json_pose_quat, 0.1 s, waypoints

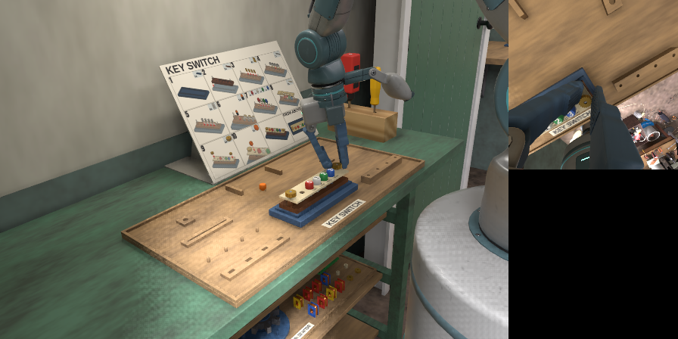R 492 -19 68, -7 -16 -99, -38 -91 17, 18. Camera -243 485 442, 85 -35 -40, -41 -91 -6
{"arm": {"position": [0.492, -0.019, 0.068], "rotation": [0.084, 0.976, -0.198, -0.017], "gripper": 0.018}}

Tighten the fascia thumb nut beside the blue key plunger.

{"arm": {"position": [0.480, -0.019, 0.066], "rotation": [0.074, 0.840, -0.535, -0.047], "gripper": 0.008}}
